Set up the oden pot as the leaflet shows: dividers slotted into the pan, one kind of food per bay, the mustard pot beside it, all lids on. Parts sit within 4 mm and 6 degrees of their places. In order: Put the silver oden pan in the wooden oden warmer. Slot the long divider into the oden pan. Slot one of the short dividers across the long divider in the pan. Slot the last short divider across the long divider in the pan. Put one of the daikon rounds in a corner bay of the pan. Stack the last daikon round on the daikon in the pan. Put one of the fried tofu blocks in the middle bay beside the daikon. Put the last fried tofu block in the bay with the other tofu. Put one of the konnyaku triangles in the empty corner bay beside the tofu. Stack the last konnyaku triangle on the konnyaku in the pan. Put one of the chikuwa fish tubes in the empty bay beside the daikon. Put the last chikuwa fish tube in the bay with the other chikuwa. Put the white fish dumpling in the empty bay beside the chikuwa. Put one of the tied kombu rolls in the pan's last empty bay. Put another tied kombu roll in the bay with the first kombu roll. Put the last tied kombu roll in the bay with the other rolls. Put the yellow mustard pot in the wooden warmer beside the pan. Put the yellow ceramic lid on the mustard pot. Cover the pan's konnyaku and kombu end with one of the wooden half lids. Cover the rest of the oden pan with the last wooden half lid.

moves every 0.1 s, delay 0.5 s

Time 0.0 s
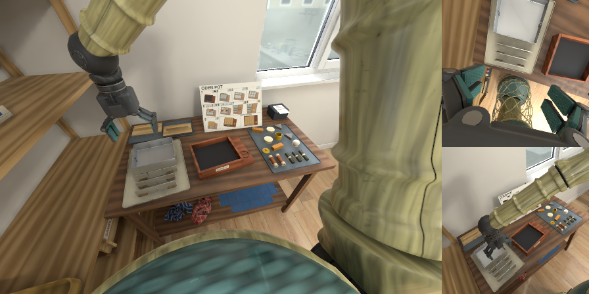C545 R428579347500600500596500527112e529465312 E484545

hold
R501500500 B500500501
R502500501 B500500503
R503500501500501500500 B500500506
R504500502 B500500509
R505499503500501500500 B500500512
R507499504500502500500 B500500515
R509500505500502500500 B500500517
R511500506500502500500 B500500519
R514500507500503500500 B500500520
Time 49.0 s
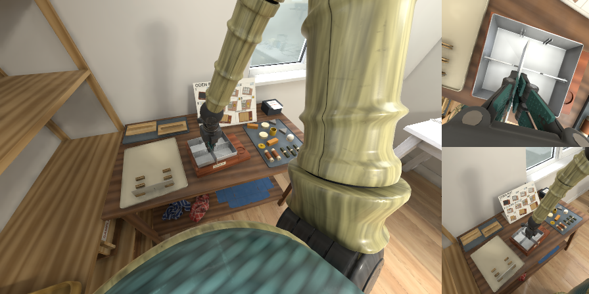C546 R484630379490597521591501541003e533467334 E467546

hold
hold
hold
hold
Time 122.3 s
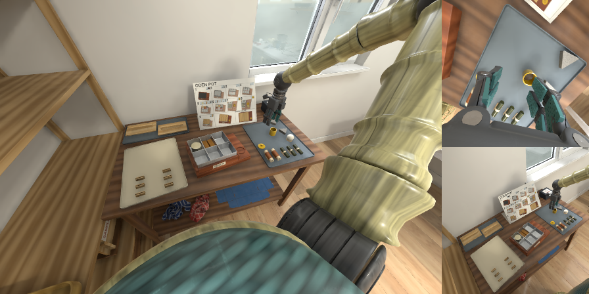C546 R578631435499600500585501553061e608499345 E467546

R511515503
R502508501
hold
hold
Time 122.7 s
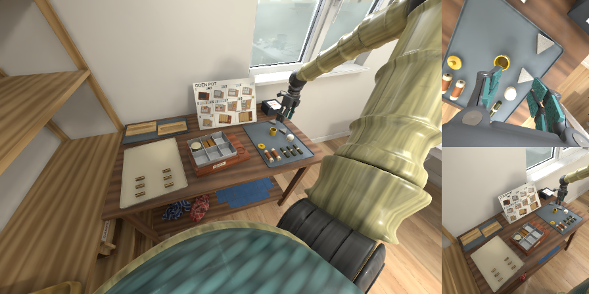C546 R599632442499600500583501555061e606500347 E467546

hold
hold
hold
R496497497
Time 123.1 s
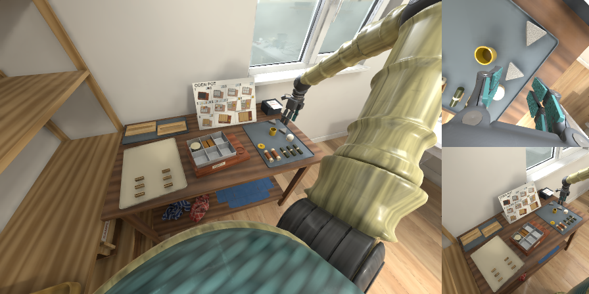C546 R606638444499600500583500555061e607504348 E467546

R495498497
R495498498
hold
hold
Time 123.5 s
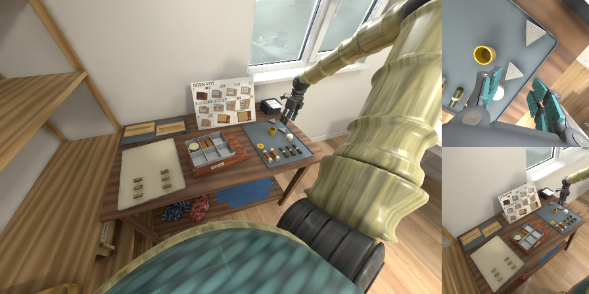C546 R603638442500600500583500555061e603502346 E467546

R501502500
hold
R503504501
R503510501
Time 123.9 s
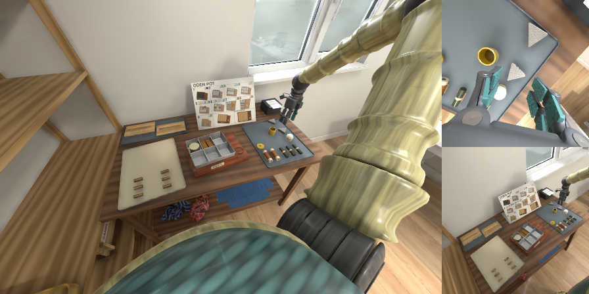C546 R602637442500600501583499555061e602501346 E467546

R503517501500499500500
R503526501
R501529500500498500500
R499526498
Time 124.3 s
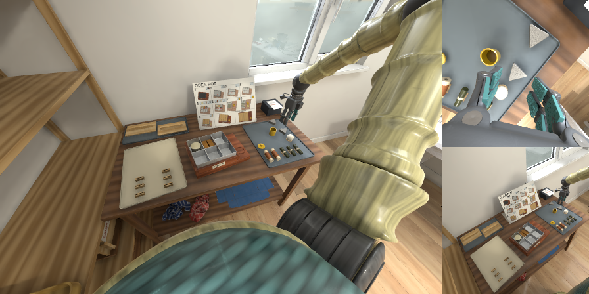C546 R604636443500600501583499555061e607502348 E467546

R498519498
R498513498
R497508498e505511504
R497503497
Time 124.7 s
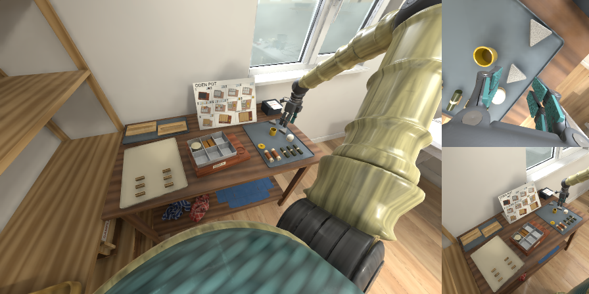C546 R606642444500600500583500556061e608507352 E467546

hold
R497497498
hold
hold
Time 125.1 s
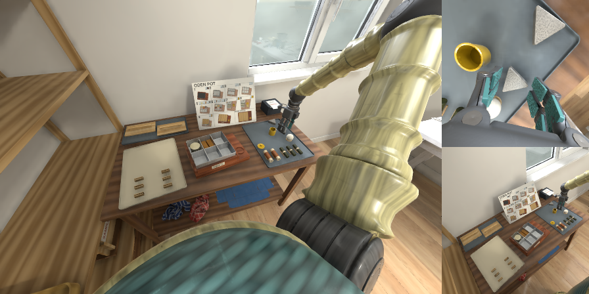C546 R604654443500600500582500557061e605511354 E467546

hold
R500501500
R502503501
R503504501
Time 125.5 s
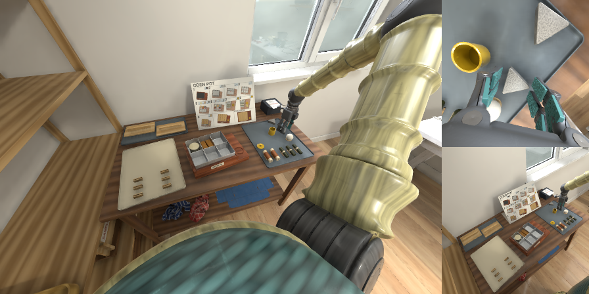C546 R602655441500600500582500557061e603511353 E467546

hold
hold
hold
R501501500500500500479
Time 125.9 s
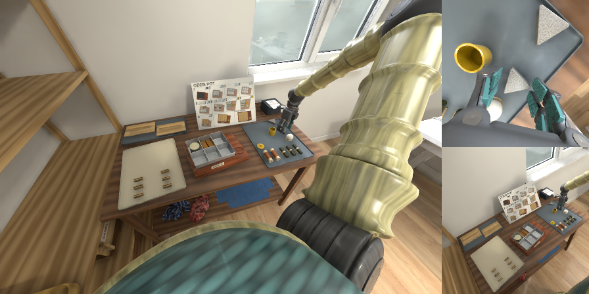C546 R603654442500600501582499557061e604511353 E467546

hold
hold
hold
R500497500
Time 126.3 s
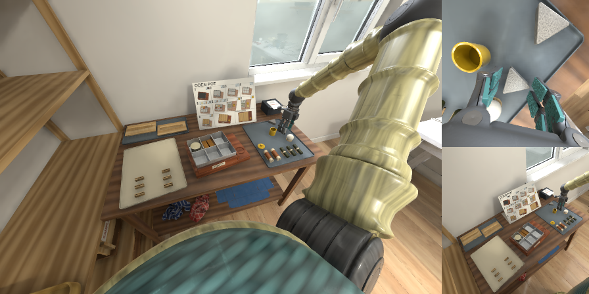C546 R605655443500600500582499557061e608513355 E467546

R500489500
R499478500500501500500
R497466498500503500500
R491457496500506500500
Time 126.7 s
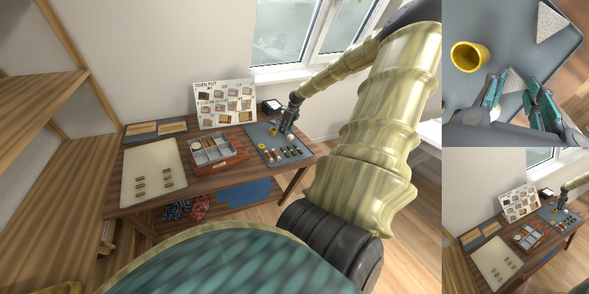C546 R606655444500600501582499557042e609514356 E467546

R481454492500511499500e486471486
R472458489500515499500e480471489
R466466487500517500500
R462474486500518500500
